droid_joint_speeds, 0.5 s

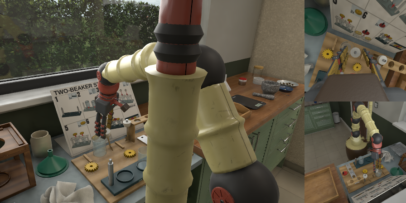R joints -20 8 20 82 -3 52 -31, 663 221 129, 31 7 -95, 76 -61 21, 51. Torso joints 41. Base. Camera -194 260 601, 89 -25 -38, -25 -97 4

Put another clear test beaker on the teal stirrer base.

[0.00, 0.02, 0.00, -0.01, 0.00, 0.00, 0.00, 0.80, 0.000, 0.000, 0.000, 0.000]
